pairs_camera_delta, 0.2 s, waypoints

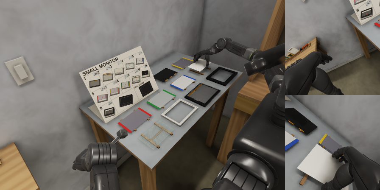R 429 -229 1304, -2 74 68, -72 -48 50, 87, tips 15 -3 125, 21 97 125, 4 101 125, -12 94 121, -28 95 107. L -171 272 649, 7 78 62, 81 32 -49, 96, tips 15 12 123, 21 -106 124, 4 -106 125, -13 -107 122, -28 -104 102. Base. Camera 706, -7 -78 -62

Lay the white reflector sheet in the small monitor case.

R: position x=-3 y=+8 z=-18 grip=-15 thumb thumb_x=+0 thumb_y=+4 thumb_z=+1 index index_x=+0 index_y=-1 index_z=+0 middle middle_x=+0 middle_y=-2 middle_z=+0 ring ring_x=+0 ring_y=+0 ring_z=+0 little little_x=+0 little_y=+0 little_z=+0 | L: position x=+0 y=+0 z=+0 thumb thumb_x=+0 thumb_y=+0 thumb_z=+0 index index_x=+0 index_y=+0 index_z=+0 middle middle_x=+0 middle_y=+0 middle_z=+0 ring ring_x=+0 ring_y=+0 ring_z=+0 | base forward=+0 left=+0 turn_left=+0.0
